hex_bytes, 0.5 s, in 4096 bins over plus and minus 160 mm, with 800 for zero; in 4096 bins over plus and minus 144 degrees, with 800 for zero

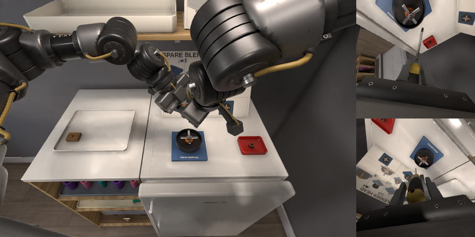R 59 331 335, -1 87 50, -62 38 -68, 50. L 53 364 359, 65 74 -18, 62 -38 68, 26. Base. Head 12 46. Camera 588, 0 73 69, 100 0 0

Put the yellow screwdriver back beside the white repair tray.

8088086D88008008007487F97FD7FA800800800FFF800800800800800
